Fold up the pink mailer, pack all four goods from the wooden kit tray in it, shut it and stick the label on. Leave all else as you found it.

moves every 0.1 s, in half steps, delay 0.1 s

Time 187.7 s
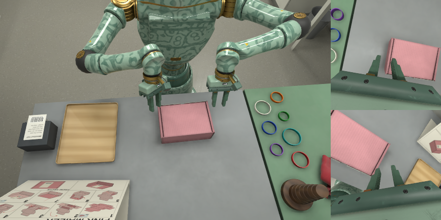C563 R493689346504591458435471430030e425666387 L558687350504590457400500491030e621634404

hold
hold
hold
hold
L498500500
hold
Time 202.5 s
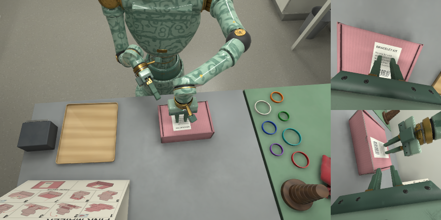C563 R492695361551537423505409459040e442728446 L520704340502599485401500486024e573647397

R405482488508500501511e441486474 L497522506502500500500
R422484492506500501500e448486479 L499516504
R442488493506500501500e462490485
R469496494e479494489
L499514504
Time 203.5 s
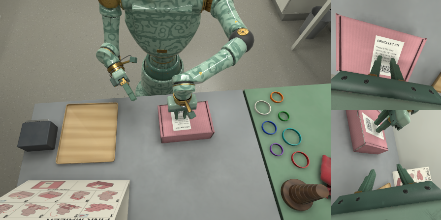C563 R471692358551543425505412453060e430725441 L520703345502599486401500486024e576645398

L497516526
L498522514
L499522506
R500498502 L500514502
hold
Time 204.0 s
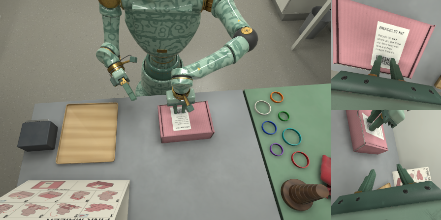C563 R472691358551543425505412453060e430725441 L519706350501599486401499486024e578646398

hold
hold
hold
L502484500500500498504
L506456503500500498510
L529434510498500500500
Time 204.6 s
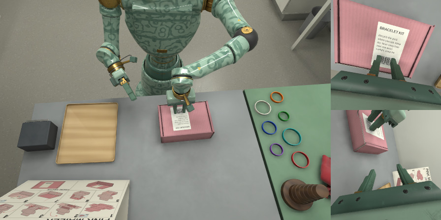C563 R471692358551543425505412453060e430725441 L519704350502599486401500486034e578646398

L556434519496500499506
L582452525496500499500
L593470530498500500506
L599478533498500500500
L601478533498500500505
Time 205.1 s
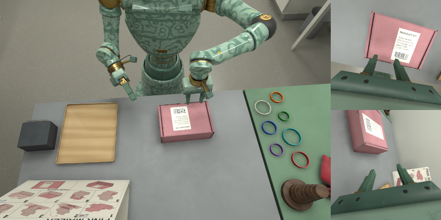C563 R471692358551543425505412453060e430725441 L539691357502598482401499486046e598638407

L601478533498500498500
L599480533498500498506
L597480531
L593480530498500500503
L577482526
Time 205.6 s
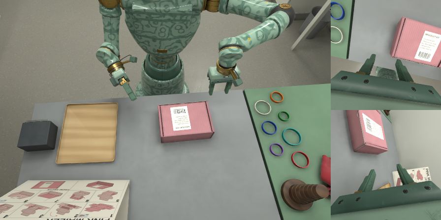C563 R471692358551543425505412453060e430725441 L564686365502598480401499487060e618639423

L558488520
L531494510
L512496504
hold
hold
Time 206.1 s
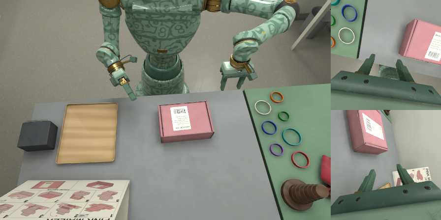C563 R471692358551543425505412453060e430725441 L572684368502598480401500487060e622640429

hold
hold
hold
hold
hold
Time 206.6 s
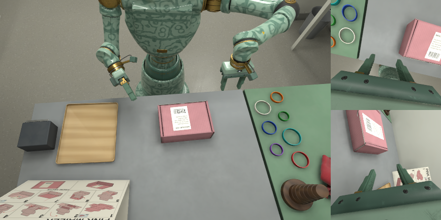C563 R471691358551543425505412453060e430725441 L572685368503598480401500486060e622640429

hold
hold
hold
hold
hold
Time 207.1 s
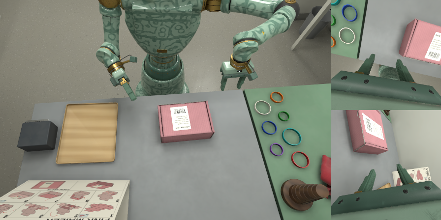C563 R471692358551543425505412453060e430725441 L572685368503598480401500486060e622640429

done
